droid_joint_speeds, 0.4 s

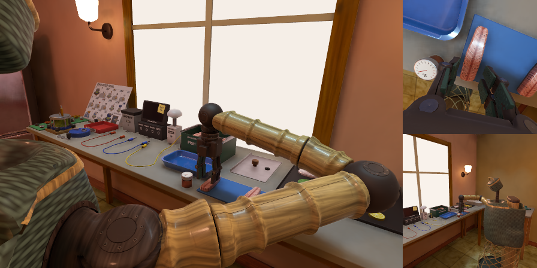R joints 105 69 89 126 102 98 82, 569 -313 914, 1 0 -100, -41 -91 0, 48. Torso joints 465. Camera -241 -377 1335, 95 11 -31, 13 -99 3

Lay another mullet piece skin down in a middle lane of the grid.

[-0.08, 0.02, 0.06, 0.07, -0.03, -0.01, 0.05, 0.60, 0.004]
